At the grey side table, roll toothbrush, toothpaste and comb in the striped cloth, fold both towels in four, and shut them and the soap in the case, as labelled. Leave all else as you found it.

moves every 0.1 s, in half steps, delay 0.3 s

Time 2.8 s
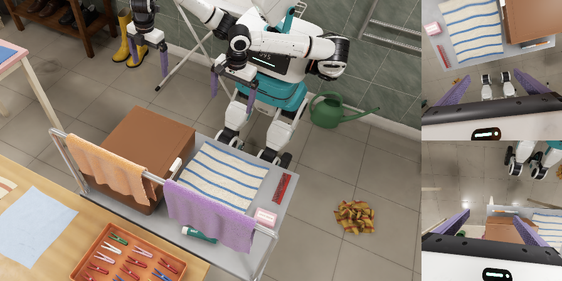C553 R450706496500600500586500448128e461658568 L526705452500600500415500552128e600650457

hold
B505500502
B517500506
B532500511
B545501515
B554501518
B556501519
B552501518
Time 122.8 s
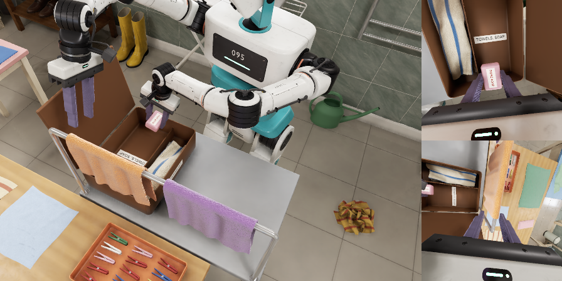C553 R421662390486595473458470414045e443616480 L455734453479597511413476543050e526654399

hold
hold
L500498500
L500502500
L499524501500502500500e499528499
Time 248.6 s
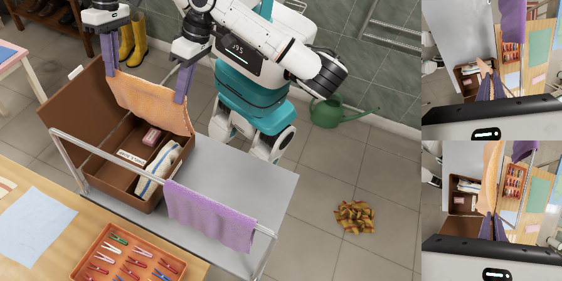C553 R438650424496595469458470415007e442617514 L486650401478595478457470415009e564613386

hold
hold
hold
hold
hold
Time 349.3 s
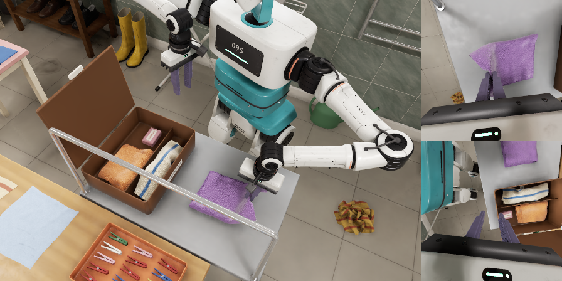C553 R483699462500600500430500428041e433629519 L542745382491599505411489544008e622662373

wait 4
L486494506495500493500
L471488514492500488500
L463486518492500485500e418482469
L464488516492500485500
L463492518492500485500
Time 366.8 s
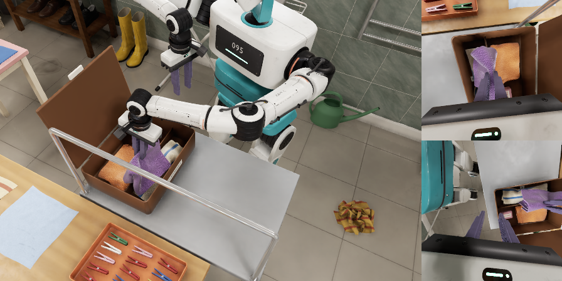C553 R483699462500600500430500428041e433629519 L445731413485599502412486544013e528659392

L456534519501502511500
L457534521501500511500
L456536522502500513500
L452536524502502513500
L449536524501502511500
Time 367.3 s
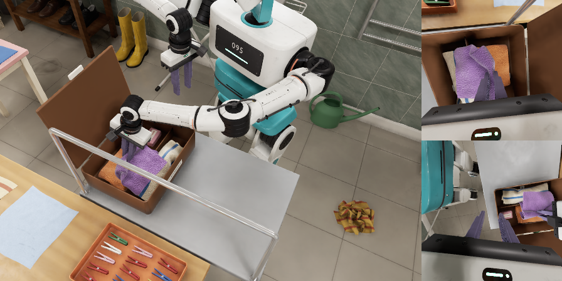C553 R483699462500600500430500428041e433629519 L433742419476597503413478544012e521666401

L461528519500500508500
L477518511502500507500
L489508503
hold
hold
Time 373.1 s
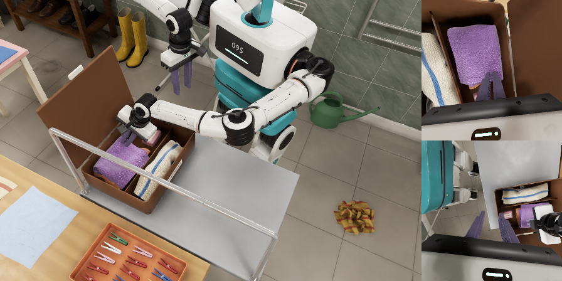C553 R483699462500600500430500428041e433629519 L429745435457589513421456542008e526671396

L496516502500500500503
L496516502500500500503
L492510503500500500496
L489502506
L488500508
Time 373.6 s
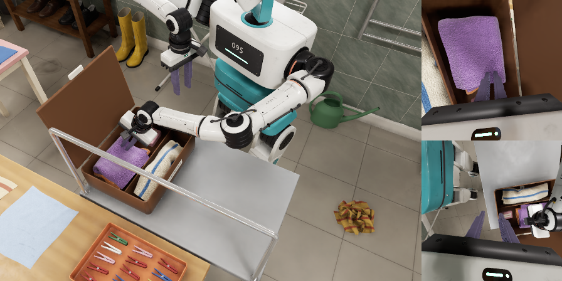C553 R483699462500600500430500428041e433629519 L427752437455588514423453543011e525675398

L488500508500500500504
L488502505
L488502505
L486500506
L486500506
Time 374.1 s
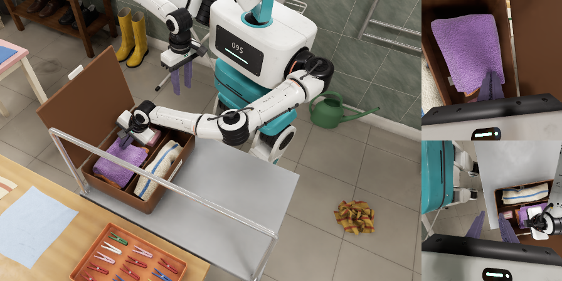C553 R483699462500600500430500428041e433629519 L424752438455588514422454543005e523676402

L488500508
L489500506
L490500505
hold
hold
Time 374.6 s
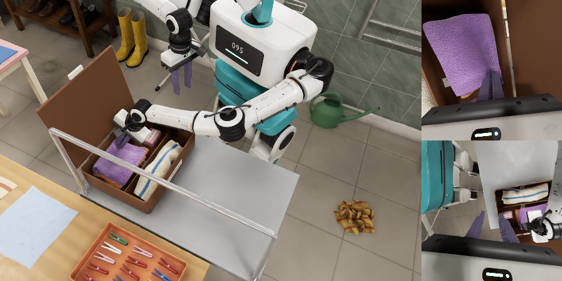C553 R483699462500600500430500428041e433629519 L421752440455588514422454543005e521677405

hold
L500488500
L501476499500500500500
L501470499499500499500
L504470498498500496505
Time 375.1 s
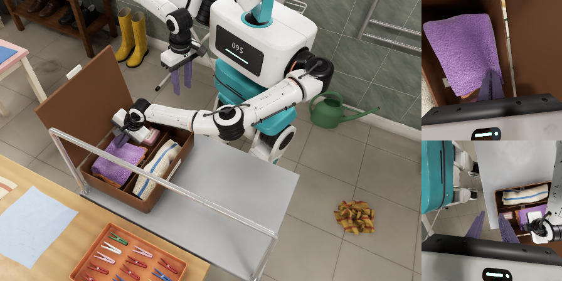C553 R483699462500600500430500428041e433629519 L421751440455588514422454543005e520676406

L514462491498500493500
L524452482498500490509
L528446477497498489500
L531448477497498489506
L535456475496500486500
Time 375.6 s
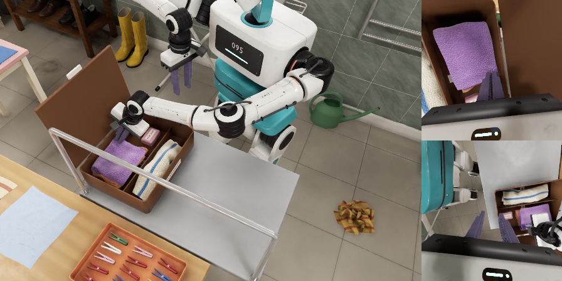C553 R482699462500600500430500428041e433629519 L424741438459590512420458543014e521670403

L541462467495500485505
L542464468495498485500
L543464466495498485505
L545466468495500485500
L541468469496500486500
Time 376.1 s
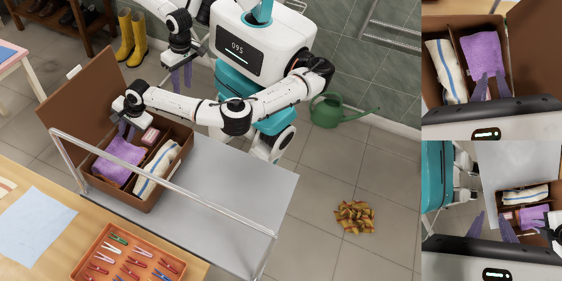C553 R482699462500600500430500428041e433629519 L434729430470595508415470544025e524660398

L524480482497500492500
hold
hold
hold
L500500500
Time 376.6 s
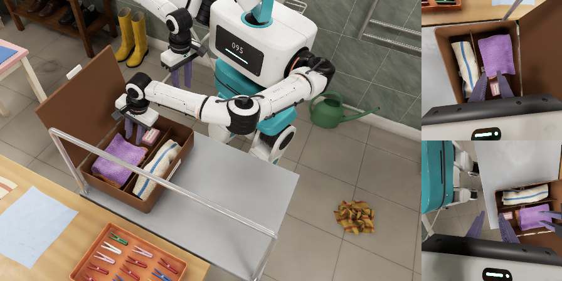C553 R483699462500600500430500428041e433629519 L442723424479598505413479544030e526655395

R497494500500500500506 L505498497
R483468504500498500500 L532488485501500496500
R468438506501496501513 L562478472501500493500e540476458
R462424506503494503500 L576474466501500493500
R461424505503494503519 L577474465502500491500
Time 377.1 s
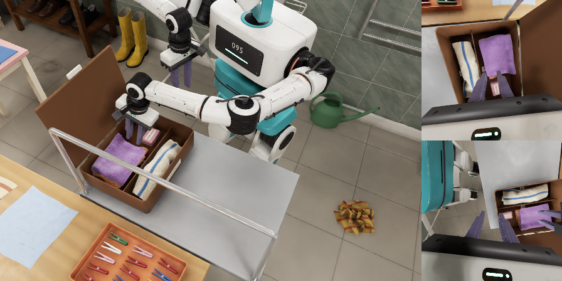C553 R481696462500600500431500428041e433629521 L444722423480598505413480544030e528655393

R459426507503494503500 L576474466502500491500
R458428505502494504508 L578476467502500491500
R447438496502492504500e509482508 L575482470501500493500
R434450484503490503507e515474508 L572490473500500494500
R425458479504490504500e519468503 L571494475498500493500
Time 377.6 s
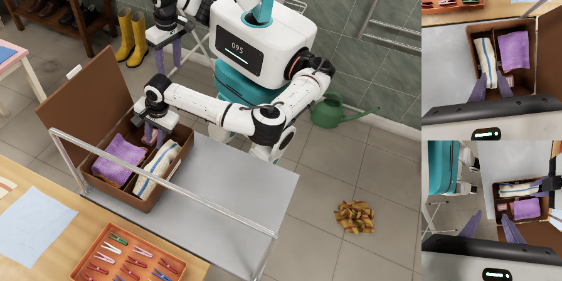C553 R470676464498600501435500424068e435625526 L465715413486599506411485544030e543649380

R425460479503492505508e524462503 L571494475498500493500
R425458479502492504500e527460500 L571494475497500495500
R426458477502490504507e528462493 L571496475497500495500
R426458477500490506500e529464486 L570496476500500494500
R425462479500492506500e527468479 L570494476500500494500
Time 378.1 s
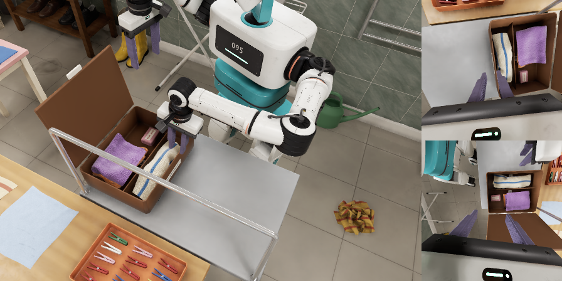C553 R451663459496600504442501419083e440617527 L485713406491599504411490544030e559647372

R421478480502492504500e517482475 L567496479497500495500
R415498481502492504500e504500471 L563500484497500495500
R413508481502494504500 L562502485500500494500
R415508481502494504500 L563500484500500494500
R417508479500492506500 L563498484497500495500
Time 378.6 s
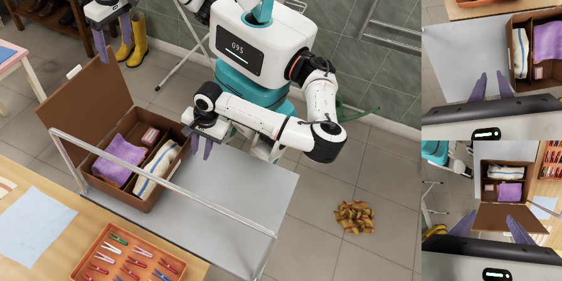C553 R430655454493600505448500414090e445611521 L503712400494600502410494544030e575647367

R415508481500492506500 L563500487497500495500
R414508482500494503500 L563500487
R420508482500494503500 L557500487500500494500
R453506487 L535500491
R484502494 L513500498
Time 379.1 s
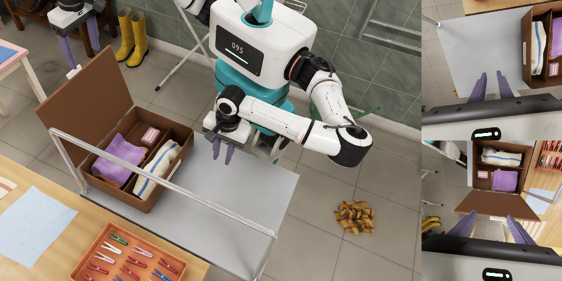C553 R406657449491599505454500411090e444617508 L520712396498600500410498544030e591649366

R497500500500500503500
R500500500
hold
hold
R500500497
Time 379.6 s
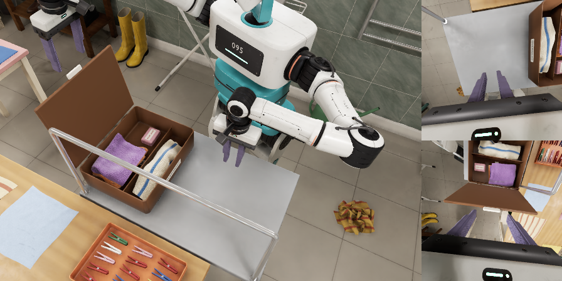C553 R400658447489599505456500410090e444619503 L525711395500600500410500544030e594649366

hold
R500500497
hold
hold
hold
R500516500500500500496
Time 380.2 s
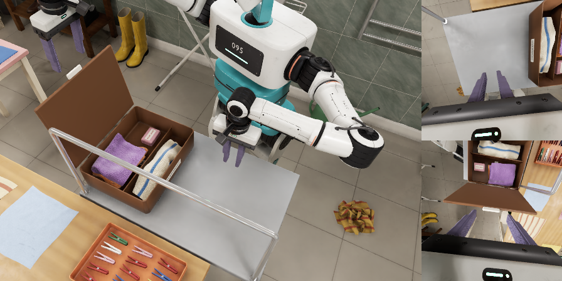C553 R400658447489599505456500410090e445619502 L525712395500600500410500544030e594649366

R501530501500500500491
R500536503
R499536501500500500486
R499536501
R499534501
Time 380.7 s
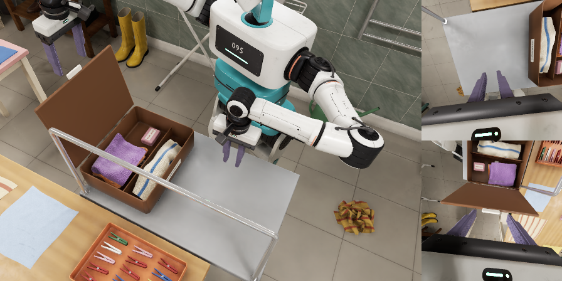C553 R400663447489599505455500410088e442620506 L525712395500600500410500544030e594649366

R500520500
hold
hold
hold
hold
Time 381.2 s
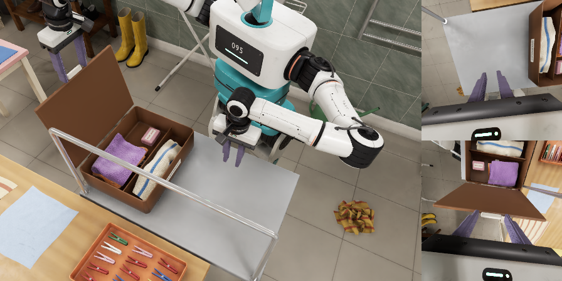C553 R400670447489599505456500410076e440622508 L525712395500600500410500544030e594649366

hold
R499500501
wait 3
R501500501500500500494
hold
R500500503
hold
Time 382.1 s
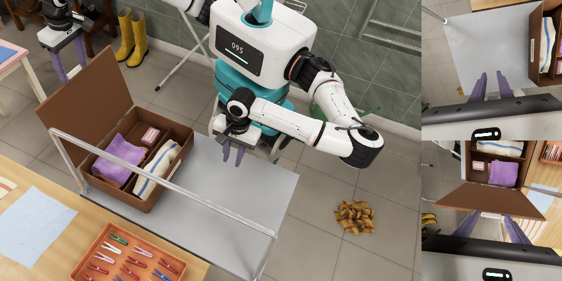C553 R400669447489599505456500410076e440622509 L525712395500600500410500544030e594649366

R500500500500500500494
R500500500500500500494
R500500500500500500494
R500500500500500500494
R500500500500500500494
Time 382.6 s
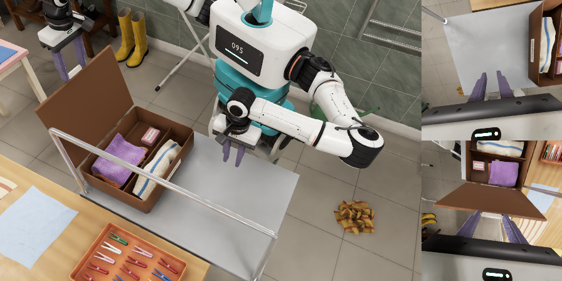C553 R400669448489599505456500410064e440622509 L525712395500600500410500544030e594649366

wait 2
R508498497e506490500
R518496492
R532494485501500501500
R541494481
R551494476500500503500
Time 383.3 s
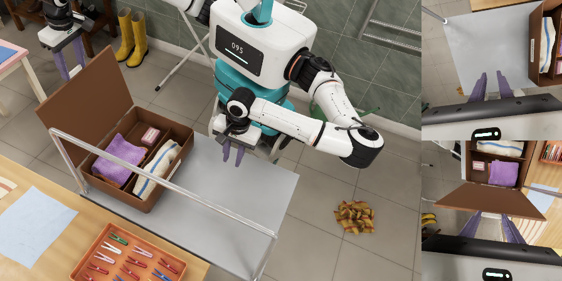C553 R401669447489599505456500410060e441620509 L525712395500600500410500544030e594649366

R558496471
R566500468501500501500
R572504465501500501500
R572508465500500503500
R570512464500500503500
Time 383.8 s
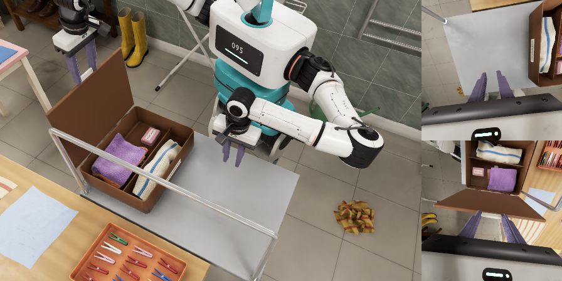C553 R414668441486599507456500410060e444617506 L525712395500600500410500544030e594649366

R569518465501500501500e523490472 L500500500
R569522465500500503500
R568526466500500503500
R568532466501500501500
R563536468500500503500
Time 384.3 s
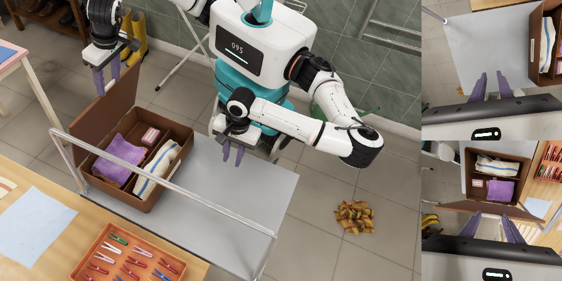C553 R433672431482598509456500410060e449615499 L525712395500600500410500544030e594649366

R562540470
R559544470500500503500
R556548470
R554552473500500503500
R550554475e525512463
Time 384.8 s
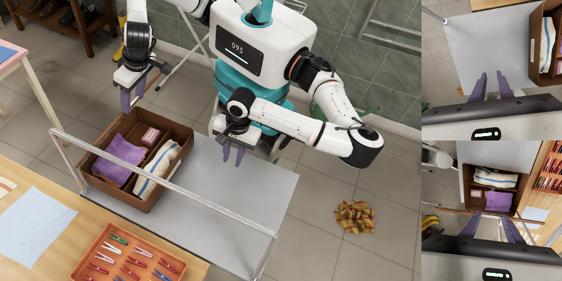C553 R450681423479597510456500410060e455616489 L525712395500600500410500544030e594649366

R545554476499500501500 Le501492501
R539552481499500501500
R532548483499500501500
R525538487
R512520492
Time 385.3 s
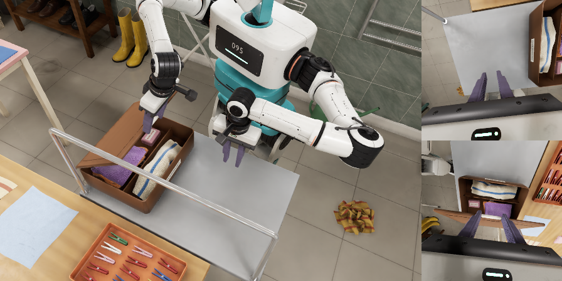C553 R464696416476596512455500410060e461620479 L525712395500600500410500544030e594648367

hold
R500500500
hold
R501500499 L503500497
R503504497 L520500486
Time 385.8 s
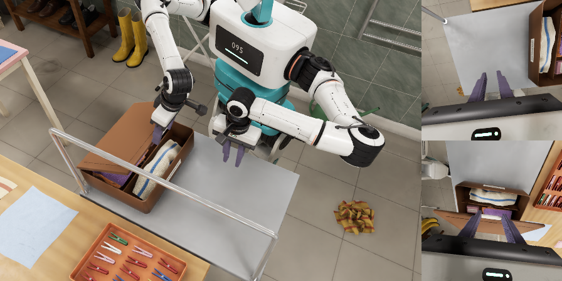C553 R468703414475596512455500410060e463623476 L525712395500600500410500544030e594648367

R507512495 L538500472
R511524494 L552500463
R516534491 L556500459
R519542490 L552500460
R519550490 L546500463
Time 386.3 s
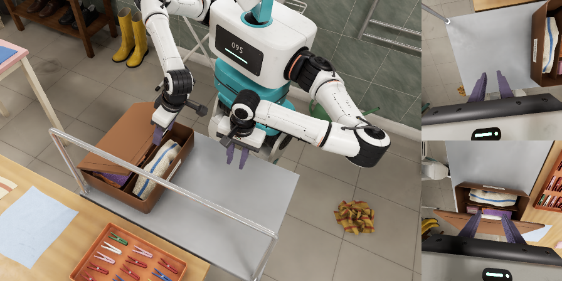C553 R469705413475596512456500410060e463624475 L530712391500600500410500544030e604650368

R519554490 L539500471
R515554492 L528500477
R512552492 L519500485
R511550494 L512500489
R507546495 L505500494
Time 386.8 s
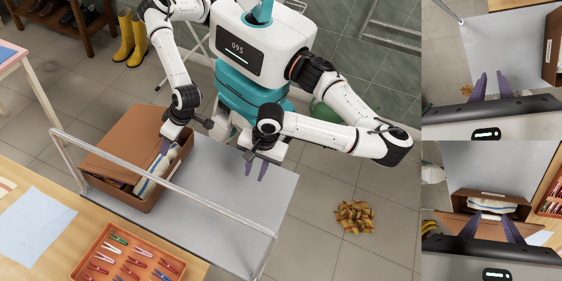C553 R474717411475596512455500410060e465631469 L543712382500600501410500544030e618654372

R505540497
R504534498
R501528499
R500516500
R499506501499500499500
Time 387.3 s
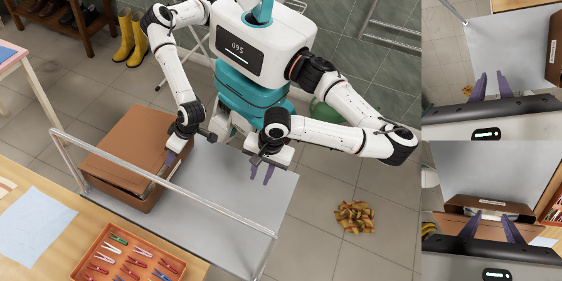C553 R477730410475596512455500410060e466637465 L545712379500600500410500544030e619655372

hold
hold
hold
R499504499
R499508499
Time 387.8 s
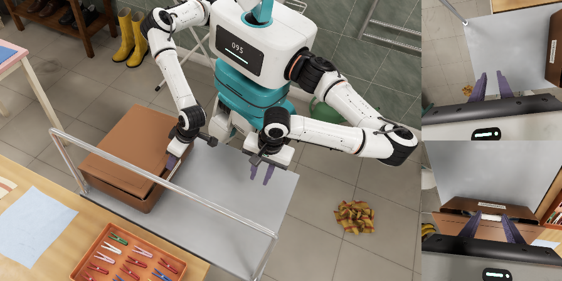C553 R477733409476596511456499410060e466639465 L545712379500600500410500544030e619655372

R500510500e497512497
R500512500e491520498
R500512500
R499510499
R499510499
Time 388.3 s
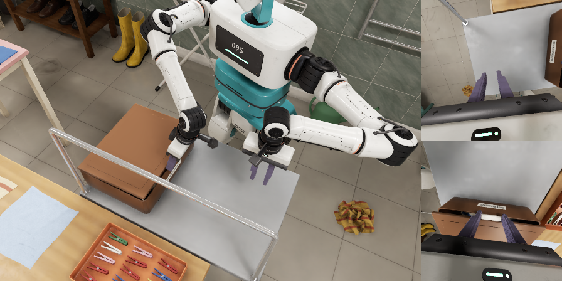C553 R477735409475596512456500410060e466641465 L545712379500600500410500544030e619655372

R499512499
R499512499
R499514499
R499516499
R499518499
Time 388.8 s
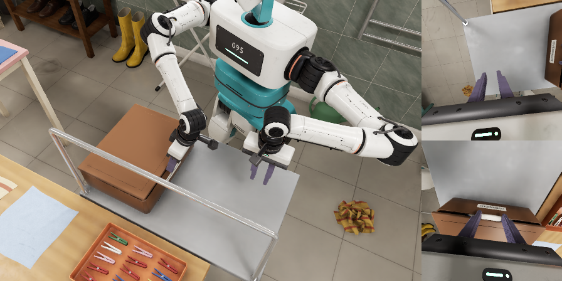C553 R477736409475596512456500410060e465642464 L545712380500600500410500544030e619655372

R499518499
R500506500
R500506500
R500508500
R500510500
